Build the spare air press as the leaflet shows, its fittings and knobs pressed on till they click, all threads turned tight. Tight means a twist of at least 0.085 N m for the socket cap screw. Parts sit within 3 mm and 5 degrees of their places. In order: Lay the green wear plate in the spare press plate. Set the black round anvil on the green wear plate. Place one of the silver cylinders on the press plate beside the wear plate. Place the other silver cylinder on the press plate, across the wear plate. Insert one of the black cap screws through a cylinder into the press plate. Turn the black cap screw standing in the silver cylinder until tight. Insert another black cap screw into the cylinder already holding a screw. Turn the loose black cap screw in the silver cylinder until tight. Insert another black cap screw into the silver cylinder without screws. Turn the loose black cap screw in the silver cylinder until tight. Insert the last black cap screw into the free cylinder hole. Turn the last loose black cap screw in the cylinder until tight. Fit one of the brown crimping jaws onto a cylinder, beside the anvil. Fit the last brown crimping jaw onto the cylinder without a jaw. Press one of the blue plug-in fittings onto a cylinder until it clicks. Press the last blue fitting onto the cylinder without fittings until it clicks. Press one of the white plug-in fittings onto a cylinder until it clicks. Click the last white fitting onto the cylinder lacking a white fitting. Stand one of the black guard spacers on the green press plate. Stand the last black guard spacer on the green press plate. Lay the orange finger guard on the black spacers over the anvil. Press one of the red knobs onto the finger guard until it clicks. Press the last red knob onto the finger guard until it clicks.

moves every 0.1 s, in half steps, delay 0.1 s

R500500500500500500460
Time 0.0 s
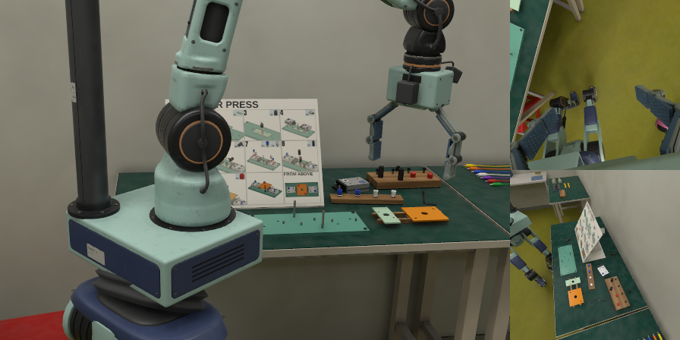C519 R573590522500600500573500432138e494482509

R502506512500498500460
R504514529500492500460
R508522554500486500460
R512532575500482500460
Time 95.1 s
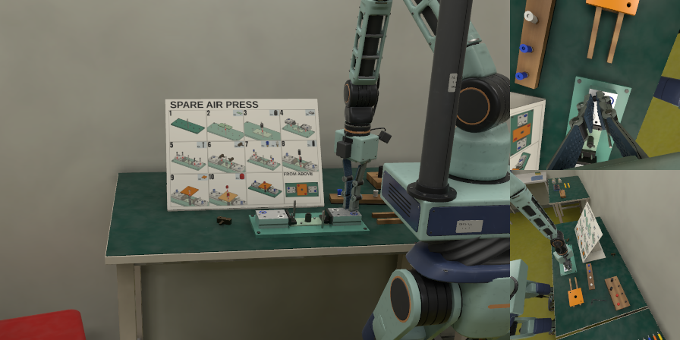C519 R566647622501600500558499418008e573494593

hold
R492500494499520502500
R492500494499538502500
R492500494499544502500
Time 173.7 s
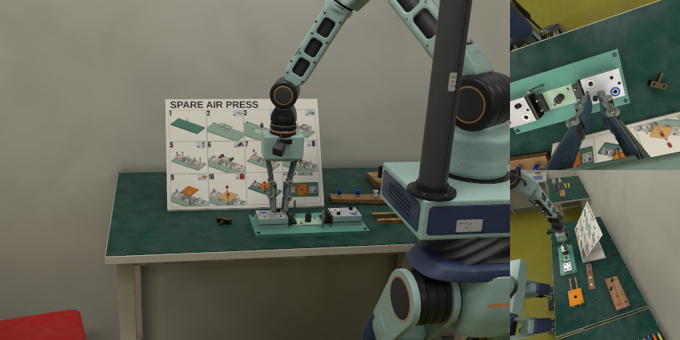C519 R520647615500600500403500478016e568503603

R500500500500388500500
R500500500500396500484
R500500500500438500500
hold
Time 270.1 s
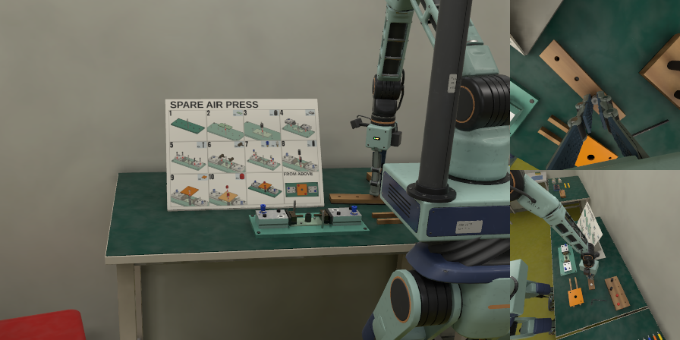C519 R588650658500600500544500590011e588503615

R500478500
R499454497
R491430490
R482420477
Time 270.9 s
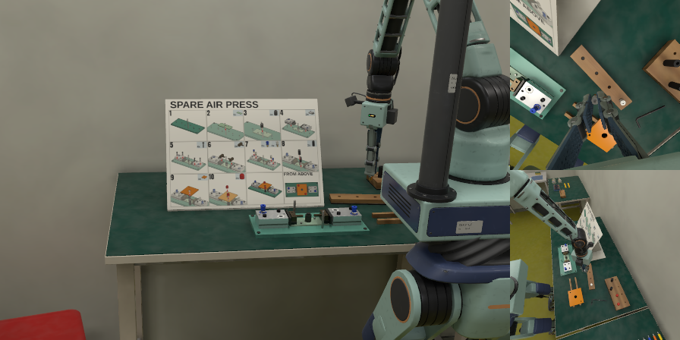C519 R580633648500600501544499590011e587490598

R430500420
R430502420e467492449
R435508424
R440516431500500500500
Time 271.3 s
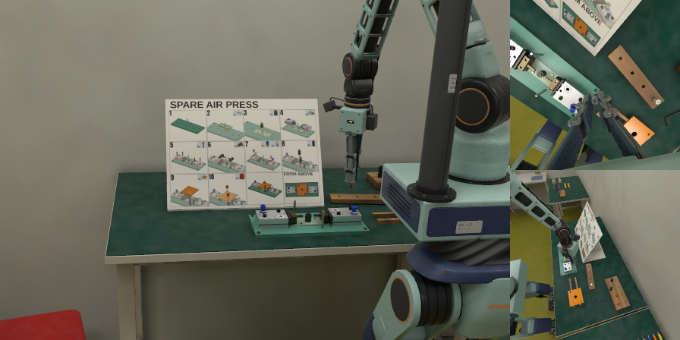C519 R563633628502600502544498590011e578487583

R464528456
R486536483
R496524498
R500508500
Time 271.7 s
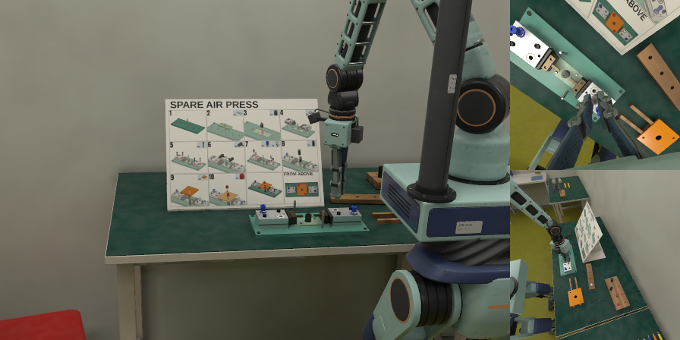C519 R556638620502600502544497590011e573490583

hold
hold
R499500502
R497502501
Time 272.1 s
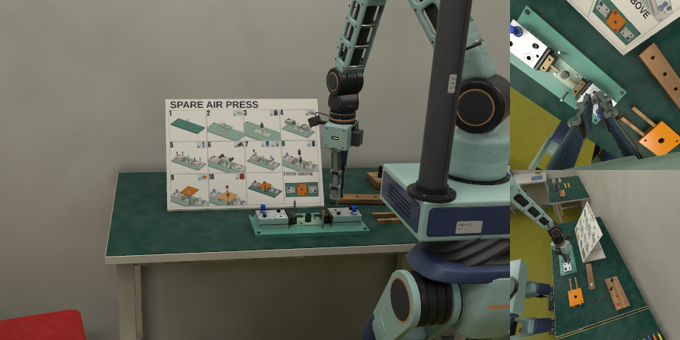C519 R556639620502600502544498590011e573490584

R497506501498500499500
R499508502
R500508500
R501510498
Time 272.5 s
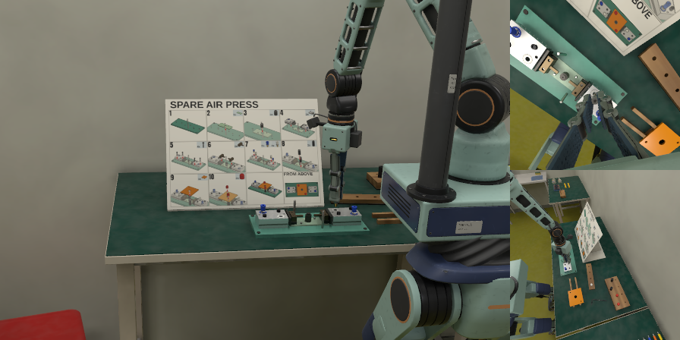C519 R556641621502600501544498590011e572491585

R501510498
R500510500
R500510500
R500510500
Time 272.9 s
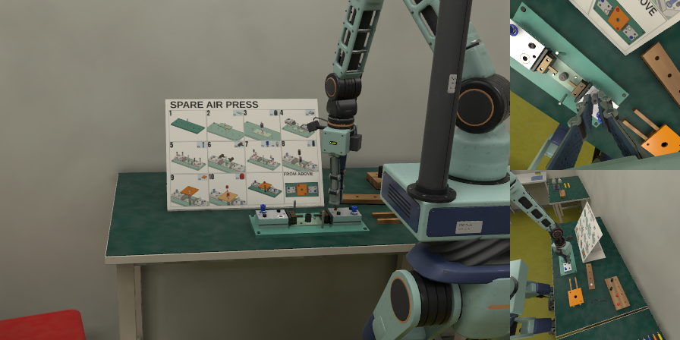C519 R556643620502600501544498590011e571492587

R500510500
R500510500
R500508500
R500506500
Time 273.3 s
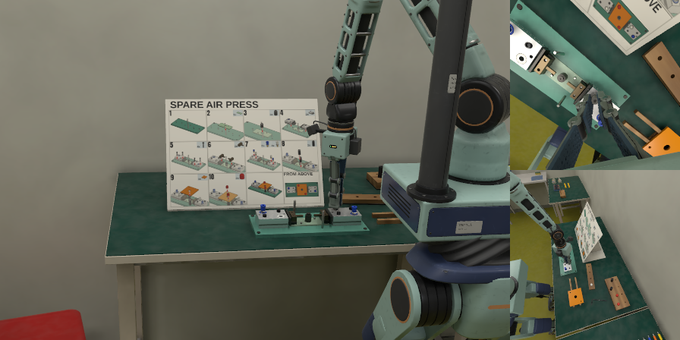C519 R556645620502600501544498590011e570494588

R500500500
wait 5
R500502500
R500504500
R500506500
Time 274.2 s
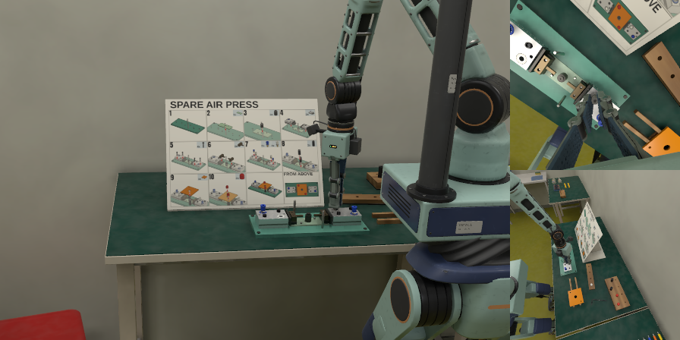C519 R556645620502600501544498590011e570494588

R500508500
R500512500
R500512500
R500514500
R500516500
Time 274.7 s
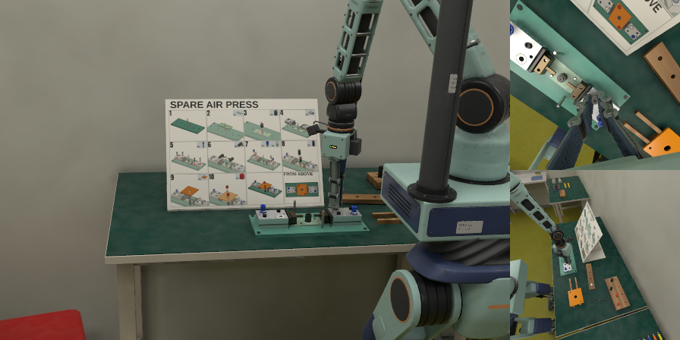C519 R556645620502600501544498590011e570494589

R500520500
R499502502
R500502500
hold
hold
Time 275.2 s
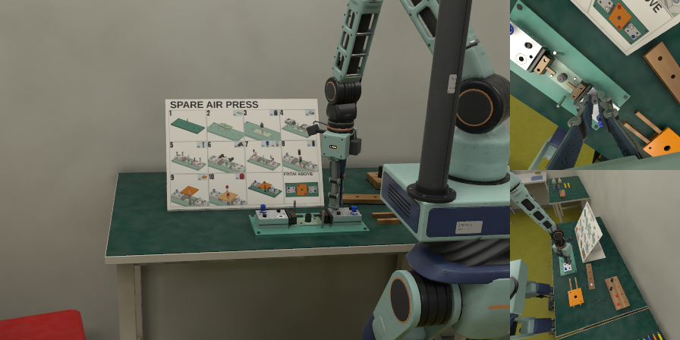C519 R556645620502600501544498590011e570494589

hold
hold
hold
R500500500
R500498500
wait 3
R500498500500500500512
hold
hold
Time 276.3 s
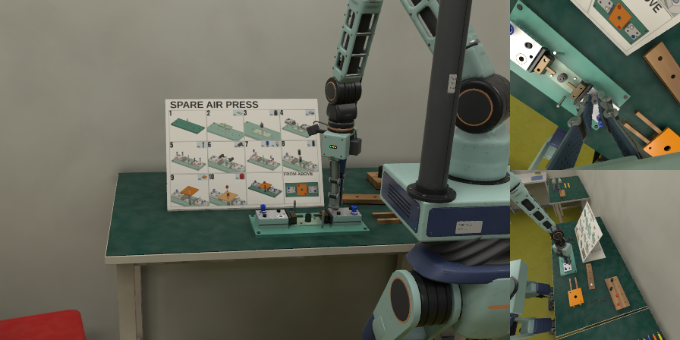C519 R556645620502600501544498590014e570494589

hold
R502488501
R504468502
R518460514
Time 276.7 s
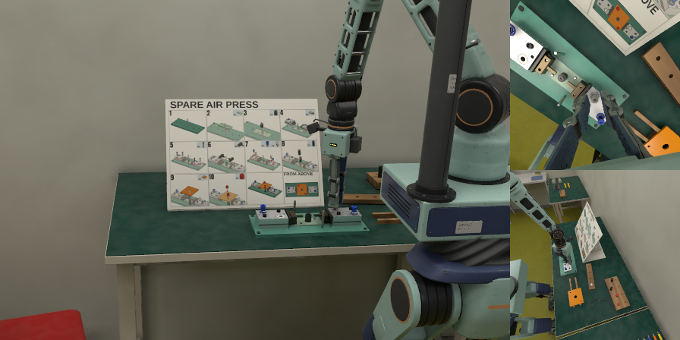C519 R556643621502600501544498590024e571493588

R545466537
R569478558500500500505
R578492566
R581498570
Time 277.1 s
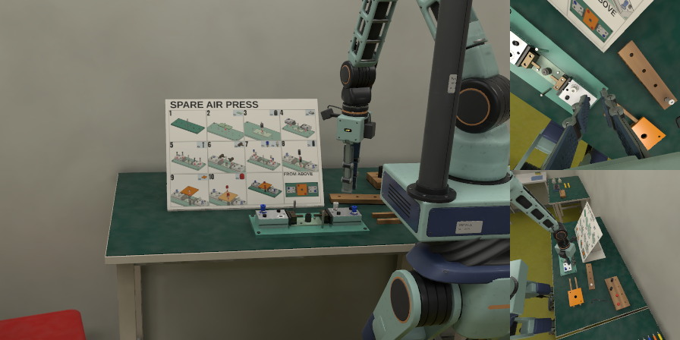C519 R567636629501600501544498590028e579489588

R582500568500500500500
R582500568499500502500
R583500570
R580502567
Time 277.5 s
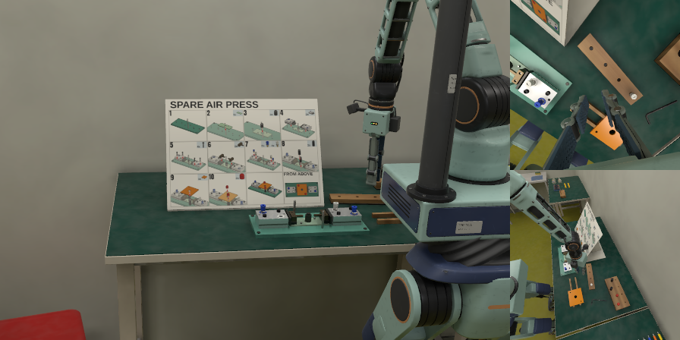C519 R585636645500600500544500590029e589490598

R577502564e527516538
R563512551
R536526533
R514528513
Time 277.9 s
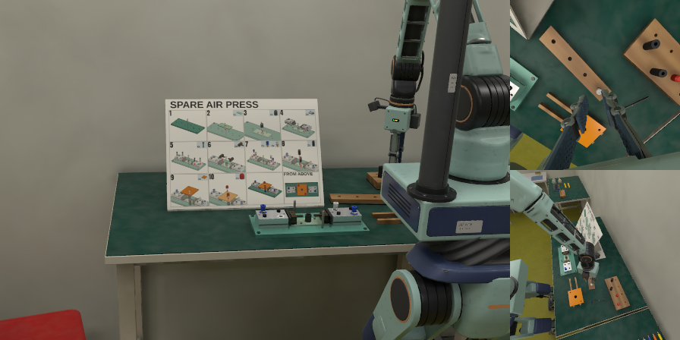C519 R600638657500600500544500590029e596494608

R503514503
hold
hold
R498520499
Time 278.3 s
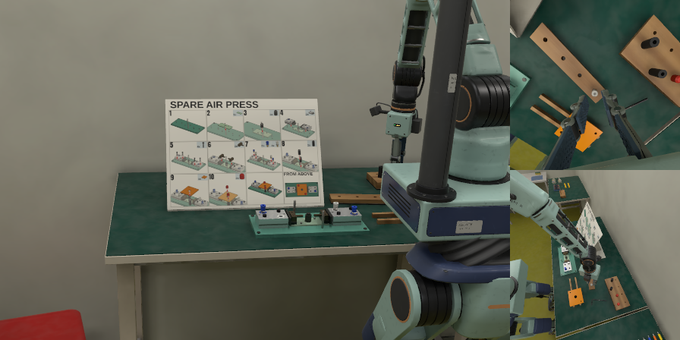C519 R601641658500600500544500590029e597496611

R498538499
R499542502
R500536500
R500522500
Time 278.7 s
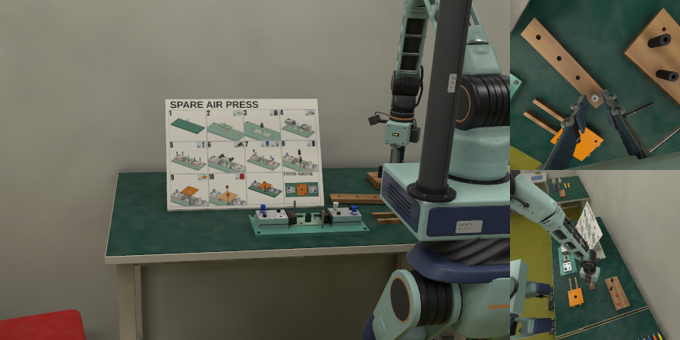C519 R601648658500600500544500590029e597500615

hold
hold
R500500500500500500472
R500500500
hold
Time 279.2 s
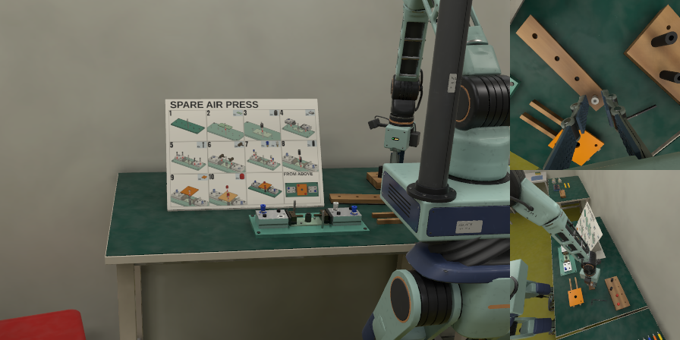C519 R601650658500600500544500590026e597502617

hold
hold
hold
hold
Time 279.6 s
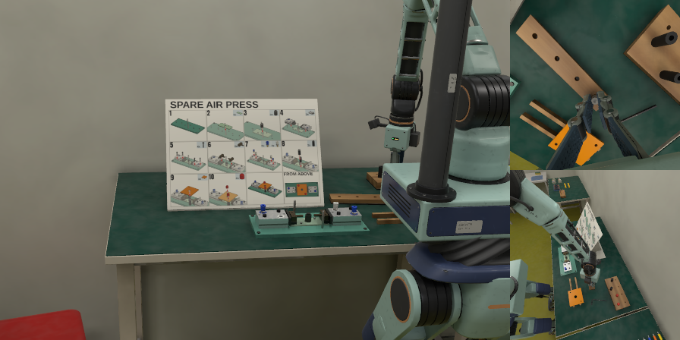C519 R601650658500600500544500590012e597502617

hold
R500478500
R498454499
R491430492
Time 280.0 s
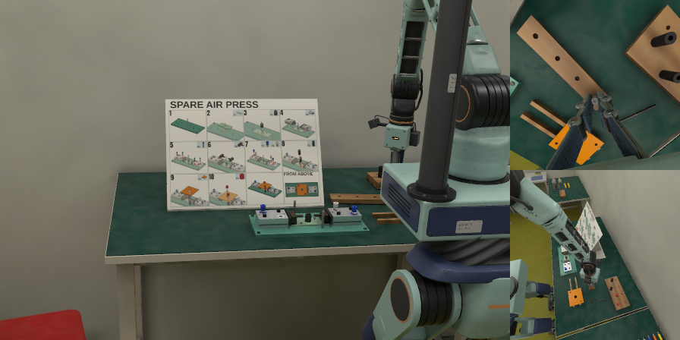C519 R601648658500600500544500590011e597501616

R478422484
R452440471
R427470453
R412490447
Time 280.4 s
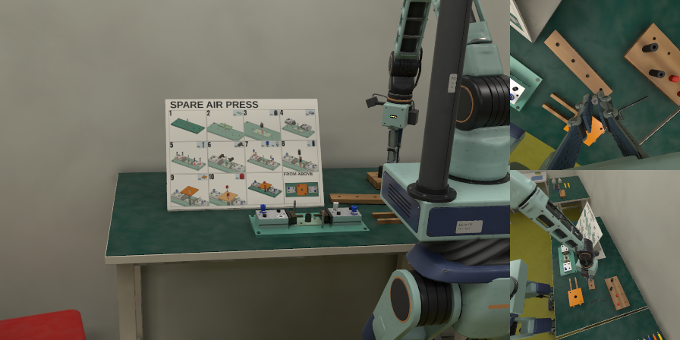C519 R595634654500600501544500590011e595491604

R411498444e456492461
R413500445e457496464
R409500443
R411500444
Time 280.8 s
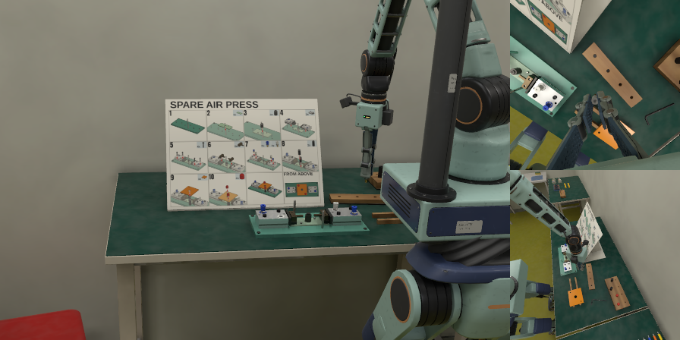C519 R573632641501600501544499590011e584489592

R409500443497500501500
R411500444
R413500445
R413500443
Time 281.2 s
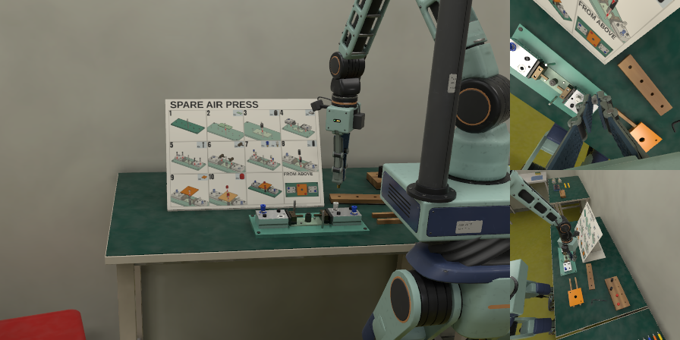C519 R556632630501600500544500590011e577489587

R409500443
R409500443e457512462
R413502445
R418508447
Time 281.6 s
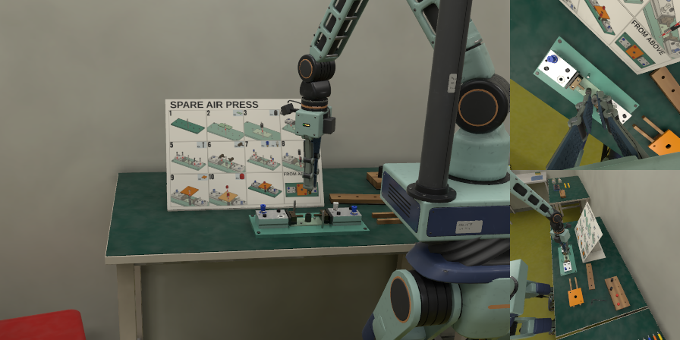C519 R536632618501600500544500590011e569490579

R427518453
R452530471
R481536489
R496524498
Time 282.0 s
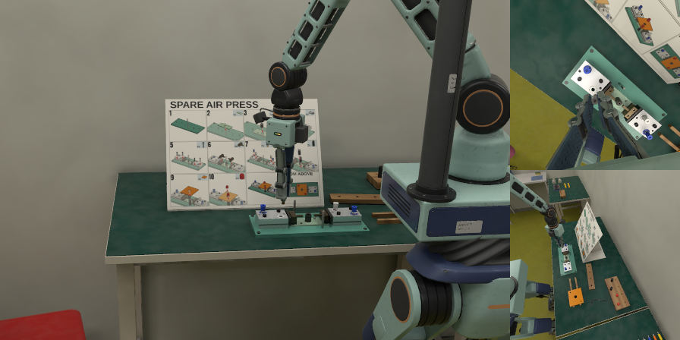C519 R521636608501600500544499590011e560495574

R500508500500500500500
hold
hold
hold
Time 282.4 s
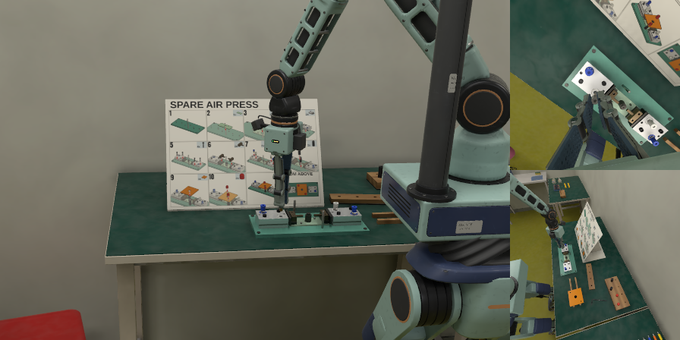C519 R521639608501600500544500590011e558497575

R502502501
R502504501
R500508500
R500510500
R499510502
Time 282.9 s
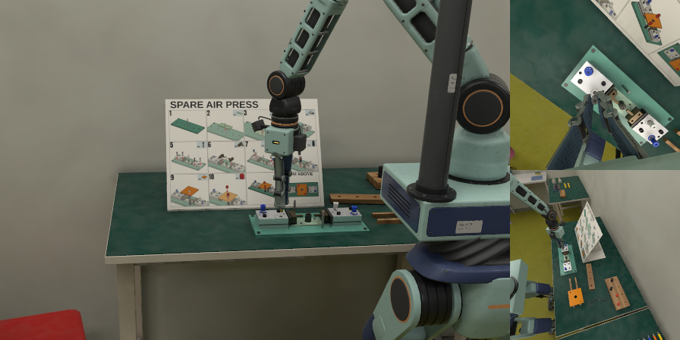C519 R521640608501600500544500590011e557497575

R500510500
R500510500
R500510500
R500508500
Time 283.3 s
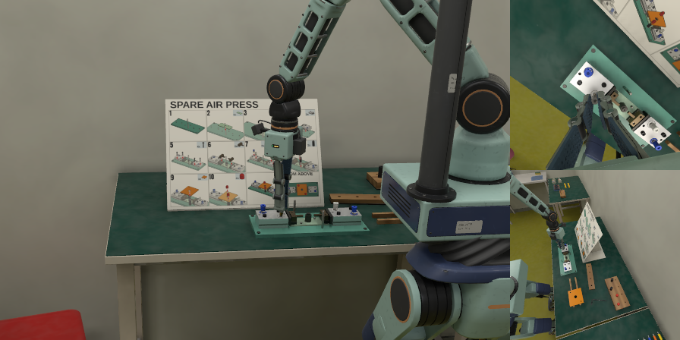C519 R521643608501600500544500590011e556499576

R500508500
R500510500
R500510500
hold
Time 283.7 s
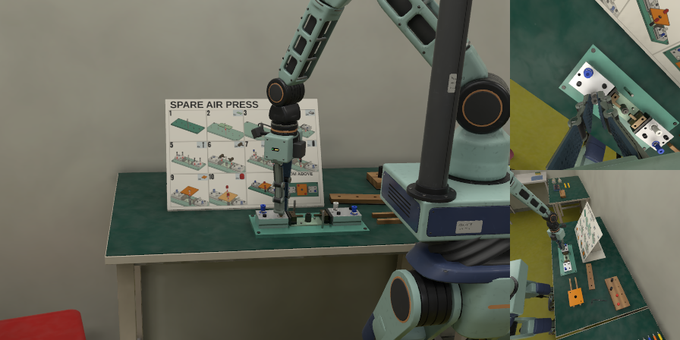C519 R521645608501600500544500590011e555500577

R500500500
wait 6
R500502500
R500506500
R500508500
R500510500
R500512500
R500514500
R500516500
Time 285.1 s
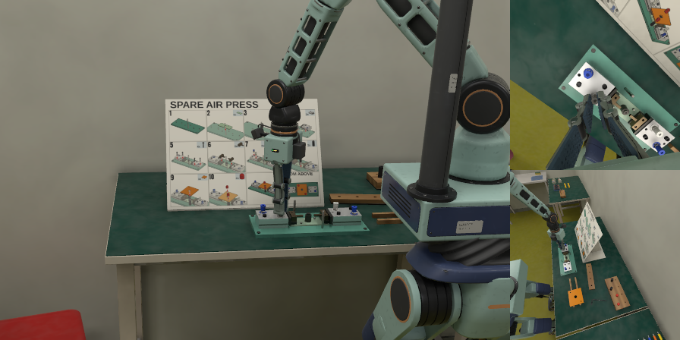C519 R521645608501600500544500590011e555500577

R502518501
R502520501500500500500
R500522500
R500502500
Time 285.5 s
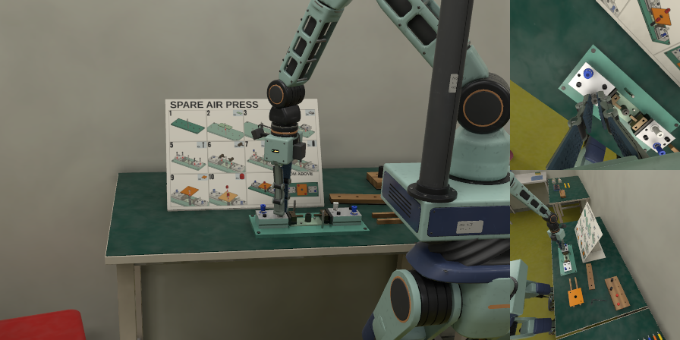C519 R521645608501600500544500590011e555500577

hold
hold
hold
hold
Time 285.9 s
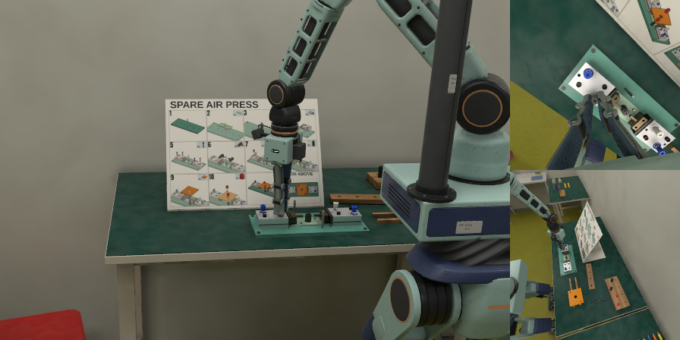C519 R521645608501600500544500590011e555500577

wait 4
R500500500
R500498500
hold
R500498500500500500512
hold
hold
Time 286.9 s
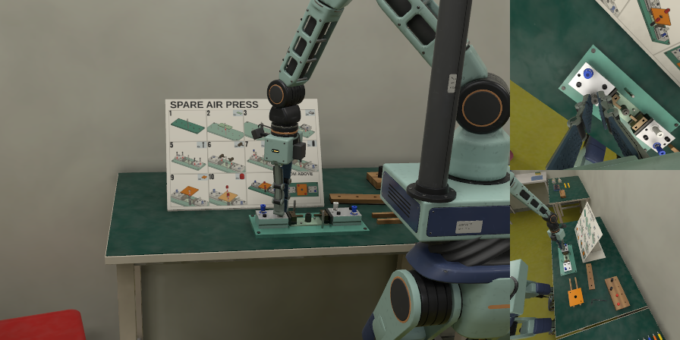C519 R521645608501600500544500590017e555500577

hold
R502496501
R502480501
R507462505
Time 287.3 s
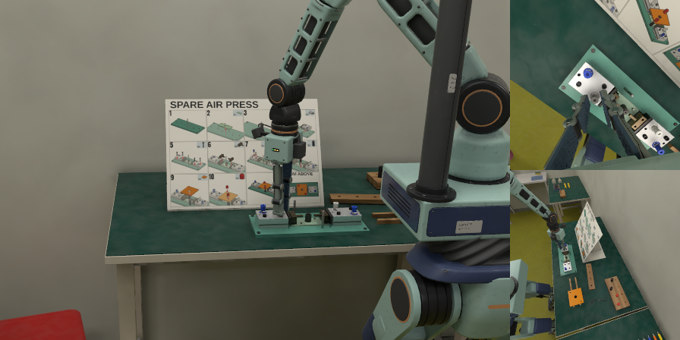C519 R521644608501600500544500590024e555500577

R529456523
R555460545500500500507
R572472561
R576484565
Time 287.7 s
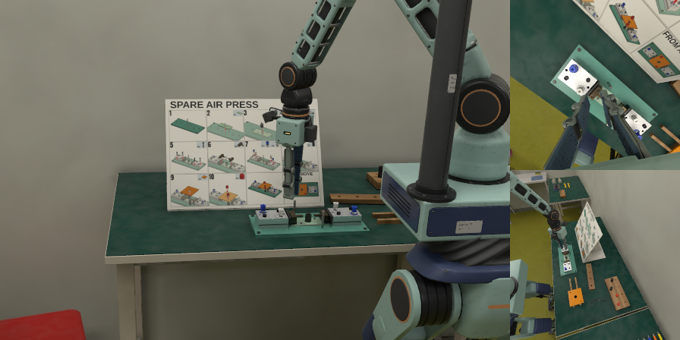C519 R529635615500600500544500590028e563494577

R577488568
R580488571501502498500
R578490573501504498500
R573494573501506498500
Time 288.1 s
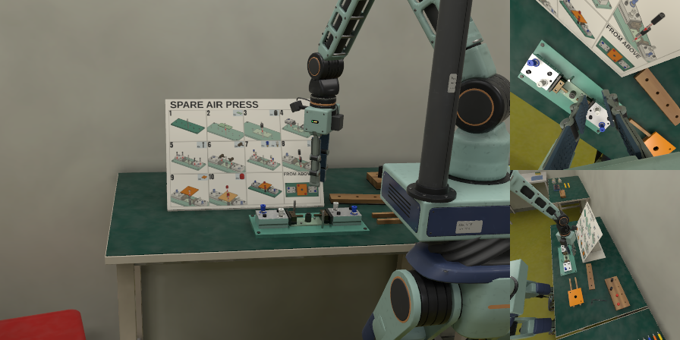C519 R547632630501600500545500589031e573491586

R570496576500508500500e521506537
R568498579500508500500
R567498581501510498500
R567500583501512498500
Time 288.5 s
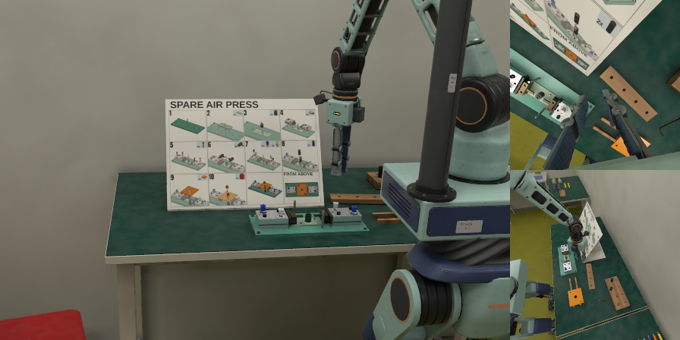C519 R562631647500600499550500587031e579492594

R567500583502512501500
R565500582502512501500
R567500583500512500500
R565500582500512500500
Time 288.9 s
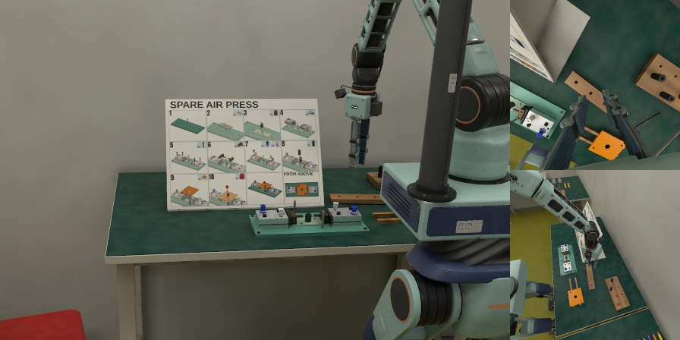C519 R578631668500600499559501581031e585497608

R565500582503512499500
R566500580503512499500
R566500580502512501500
R560502574502510501500
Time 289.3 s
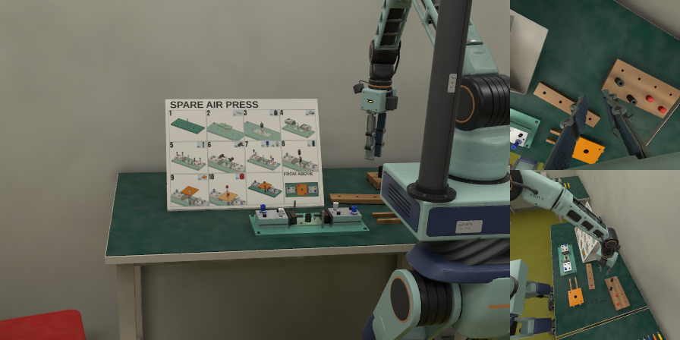C519 R591631684500600499565500576031e589503616

R540514550502506501500e510534533
R520524528501504498500e501528524
R506520511e499514513
Re499502502
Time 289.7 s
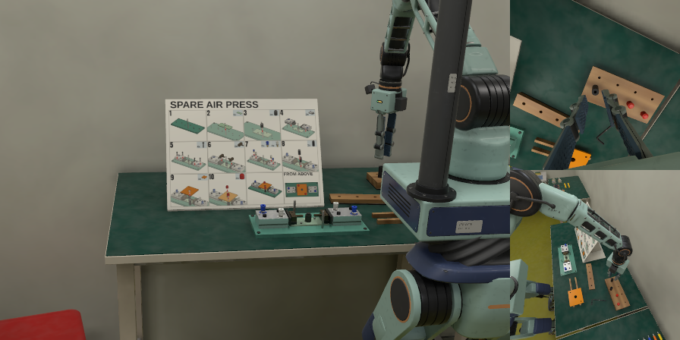C519 R599635693500600499568501573031e593510624

R500500500502500501500
hold
R500502500
R498518499
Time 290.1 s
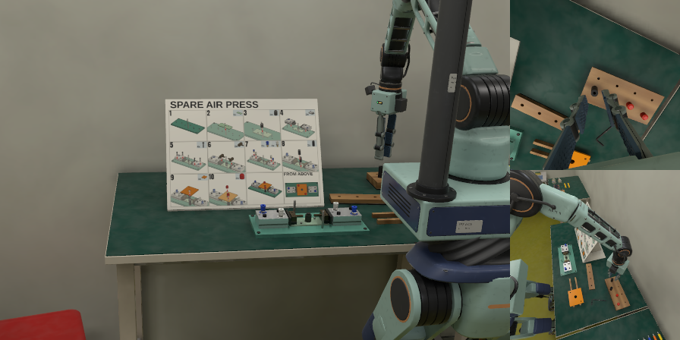C519 R599635693500600500568500573031e593511624

R498534499
R497538501
R499534502
R500520500
